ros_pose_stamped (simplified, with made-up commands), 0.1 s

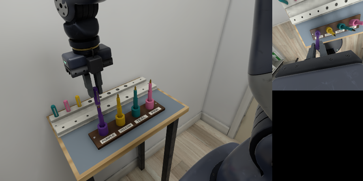R 463 118 167, 0 0 -100, 0 -100 0, 15. Base. Camera 81 258 434, 66 -49 -57, -61 -79 -3
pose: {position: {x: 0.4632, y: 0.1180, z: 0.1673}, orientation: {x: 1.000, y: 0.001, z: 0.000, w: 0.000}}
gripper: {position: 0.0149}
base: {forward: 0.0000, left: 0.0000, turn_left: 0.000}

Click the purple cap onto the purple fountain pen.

pose: {position: {x: 0.4636, y: 0.1177, z: 0.1583}, orientation: {x: 1.000, y: 0.001, z: 0.000, w: 0.000}}
gripper: {position: 0.0000}
base: {forward: 0.0001, left: 0.0001, turn_left: 0.000}
